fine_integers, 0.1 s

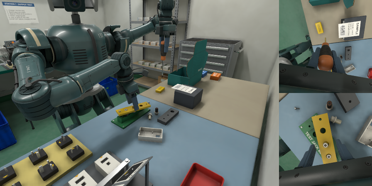R 363 21 71, 7 20 -98, 94 -35 0, 56. L 331 304 270, 0 -1 -100, 94 -34 0, 29. Base. Camera 775 -405 413, -59 68 -43, 76 65 -1
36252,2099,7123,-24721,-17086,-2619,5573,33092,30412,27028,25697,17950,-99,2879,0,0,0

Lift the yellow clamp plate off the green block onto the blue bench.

36299,2227,6132,-24718,-17085,-2645,5573,33082,30390,27030,25697,17950,-96,0,-16,-7,0
